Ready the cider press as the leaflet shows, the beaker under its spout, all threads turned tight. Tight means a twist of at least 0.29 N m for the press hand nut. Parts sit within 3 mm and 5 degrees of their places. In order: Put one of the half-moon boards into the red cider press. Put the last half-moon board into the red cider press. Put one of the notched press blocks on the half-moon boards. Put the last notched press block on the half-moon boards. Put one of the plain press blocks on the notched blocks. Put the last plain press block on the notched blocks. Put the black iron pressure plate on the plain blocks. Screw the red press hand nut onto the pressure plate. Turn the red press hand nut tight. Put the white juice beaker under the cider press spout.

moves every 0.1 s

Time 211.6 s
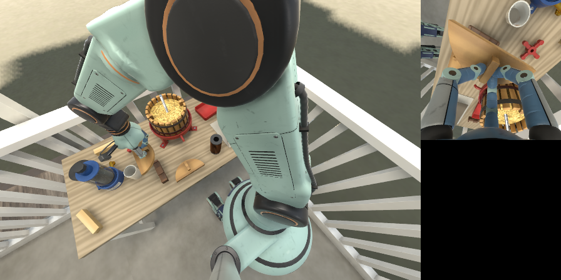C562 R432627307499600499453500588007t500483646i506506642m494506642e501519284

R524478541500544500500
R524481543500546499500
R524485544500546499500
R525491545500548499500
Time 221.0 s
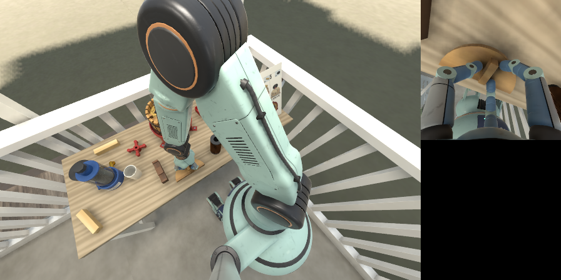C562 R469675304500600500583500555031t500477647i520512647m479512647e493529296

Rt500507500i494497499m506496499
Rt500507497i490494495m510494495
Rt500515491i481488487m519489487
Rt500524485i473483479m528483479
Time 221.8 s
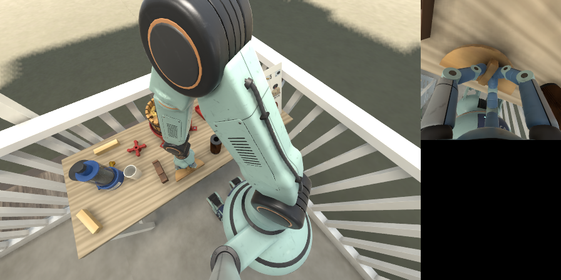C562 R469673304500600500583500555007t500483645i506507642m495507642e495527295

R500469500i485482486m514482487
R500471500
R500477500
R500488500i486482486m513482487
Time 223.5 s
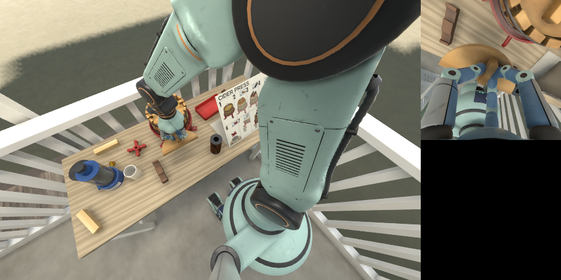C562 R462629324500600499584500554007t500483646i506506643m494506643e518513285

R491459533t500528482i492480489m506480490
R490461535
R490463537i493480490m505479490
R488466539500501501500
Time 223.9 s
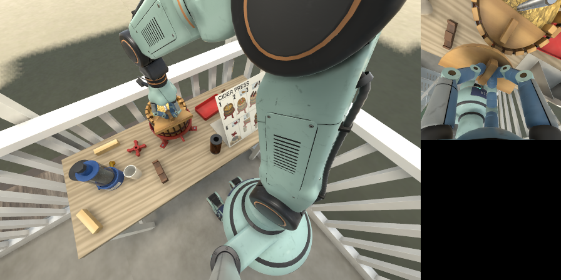C562 R459614337501600498585500553007t500482646i506506643m494506643e517514288

R486470541501501502500
R483476544
R482482545502500502500
R479490546502501502500
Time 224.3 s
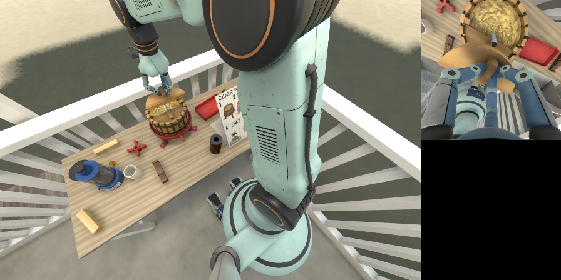C562 R452601356499600499585501552007t500482646i506506643m494506643e511520297

R478499545503501502500t500529481i494480490m505480491
R477513539502500502500
R478525531501499501500
R481535518499498499500
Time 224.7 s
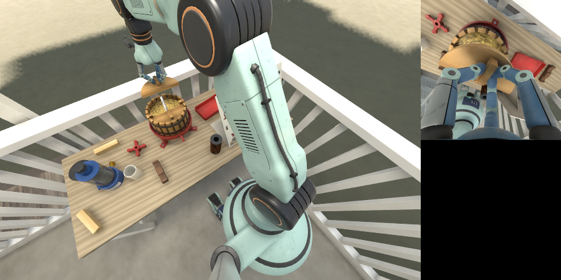C562 R441605375497600501585502552007t500482646i506506643m494506643e501532310

R484539506498497498500
R489532498498498499500
R494522495499499499500
R498511497
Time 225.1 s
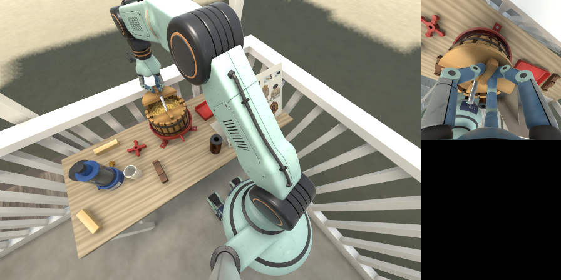C562 R437619376499600498584502554007t500482646i506506643m494506643e495540314

hold
hold
hold
R502502497496500497500
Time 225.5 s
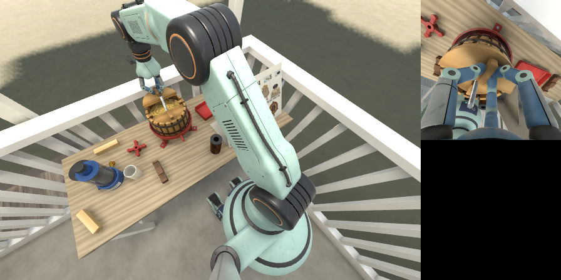C562 R437620376500600497584501555007t500482646i506506643m494506643e495540314

R503504495492499494500t500530480i495480491m504480491
R503507496490499493500
R504508496491499493500
R503508497494499495500
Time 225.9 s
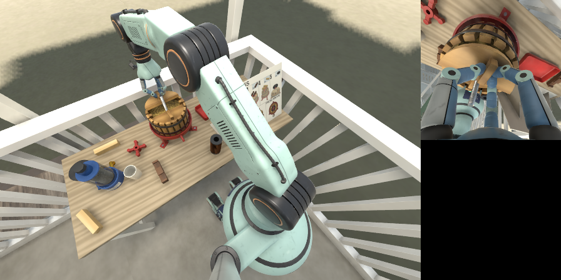C562 R439623373510598484583500556007t500482646i506506643m494506643e491548319

R501507498
R500506500
R500505501
R500505501
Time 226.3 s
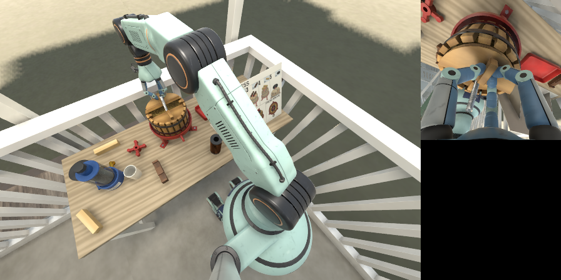C562 R439625373511598483583500556007t500482646i506506643m494506643e489551320

R500506500501500501500
R500506499504500503500
R501507498506500504500
R502509497508501505500
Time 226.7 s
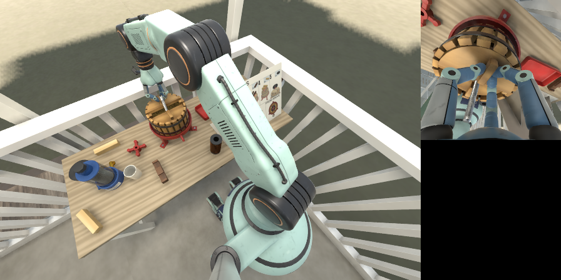C562 R439629373507599489583500556007t500482646i506506643m494506643e491547318

R502510496509500506500
R502508497506500504500
R502507498503500502500
R500505500
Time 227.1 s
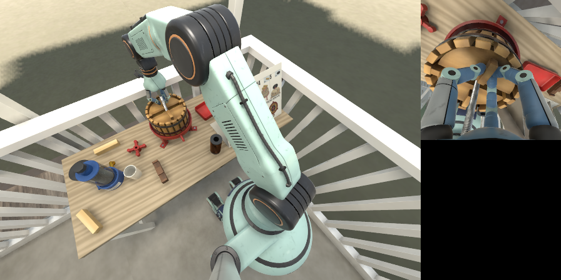C562 R439632372502600497583500556007t500482646i506506643m494506643e494540314

R500501500
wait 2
R500501500t500523486i493487493m506487494
Rt500508496i498495498m502495498
Rt500499500i501500500m499500500
Rt500497500i503501500m497501500
Rt500496500i505502500m495502500
Rt500490500i515507502m485507502
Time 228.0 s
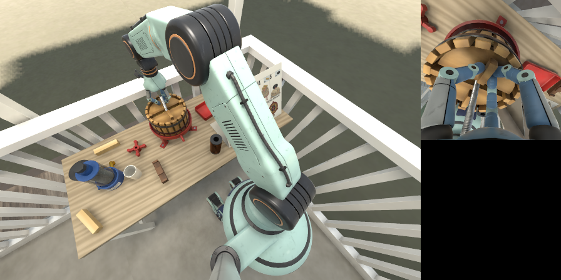C562 R439633372501600497583500556013t500479646i508508643m492508643e494540314

Rt500488501i519508503m482508503
Rt500488501i514506503m487506503
Rt500491501m494502502
Ri509503503
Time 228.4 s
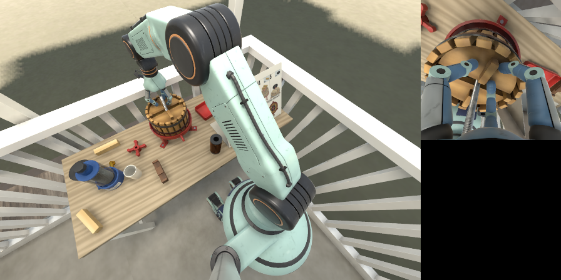C562 R439632372501600497583500556040t500466646i519512644m476514646e494540314

Rt500498500i510503503
Ri511503503
Rt500502500i512504504
Rt500506500i512504504
Rt500507500i513504504
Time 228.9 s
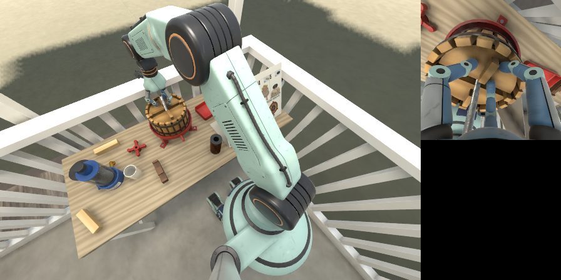C562 R439632372502600498583500556040t500468647i520513646m476514647e494540314

Ri514504503
R499501502i514504503
R499497502i515505503
R499490503i515505503
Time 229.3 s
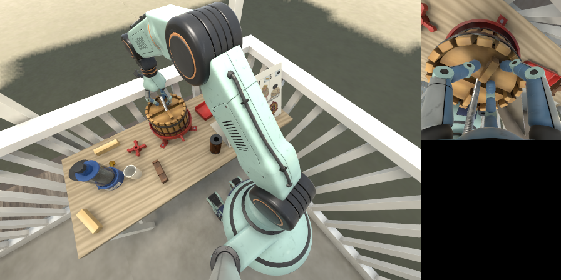C562 R439632372502600498583500555039t500472646i523514647m476514647e494540314

R499477503i514504502
R499466502
R499457501i498499499
R500455501i491497498
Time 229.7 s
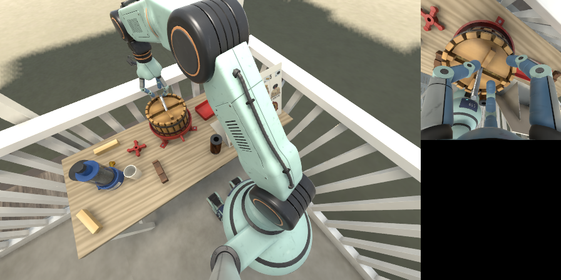C562 R439615372501600498583500556046t500472646i533517648m476514647e496537312

R500464501i490497498
R500477501i493498499
R499489500
hold
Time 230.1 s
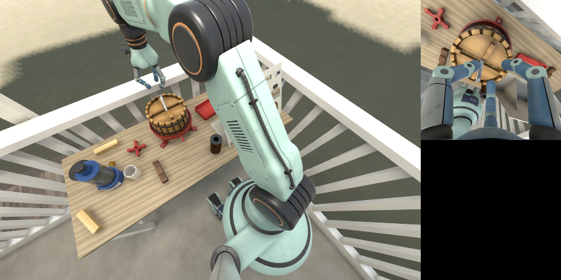C562 R439607372501600497583500556041t500472646i525514647m476514647e497535311

hold
hold
Rt500496501i503502501m496502501
Rt500475504i521513504m478513504
Rt500447498i547528497m455526498
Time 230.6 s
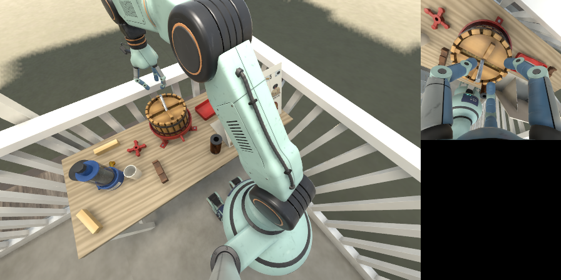C562 R439607372502600497583500556052t500465648i529517648m471517648e497535311

Rt500432485i558533487m440535486
Rt500445479i552530478m448530478
Rt500468482i532518481m467519481
Rt500487490
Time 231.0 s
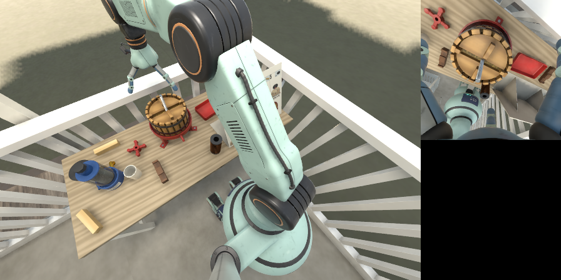C562 R439607372502600497583500556142t500398634i590552633m410552633e497535311

Rm495503495
Rt500498496
Rt500499498
hold
